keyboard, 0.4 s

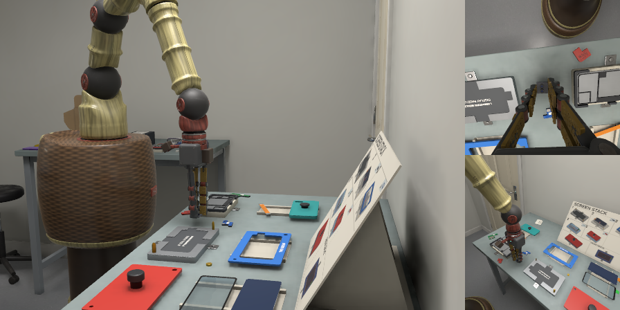R -101 347 1246, 0 100 -1, 31 1 95, 23. Camera 389, 0 16 99, 100 2 0

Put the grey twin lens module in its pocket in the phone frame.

> d9 r18 w15 e30 x4
